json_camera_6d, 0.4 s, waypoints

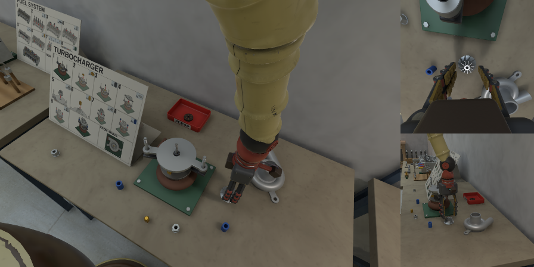R 105 175 663, -9 62 78, 29 -73 62, 61. Base. Camera 672, 9 -62 -78
{"arm": {"position": [0.105, 0.175, 0.663], "rotation": [-0.952, -0.281, 0.121, 0.293, -0.729, 0.619], "gripper": 0.061}, "base": [0.000, 0.000, 0.000]}

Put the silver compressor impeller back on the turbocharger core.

{"arm": {"position": [0.102, 0.186, 0.676], "rotation": [-0.952, -0.280, 0.122, 0.294, -0.730, 0.617], "gripper": 0.061}, "base": [0.000, 0.000, 0.000]}
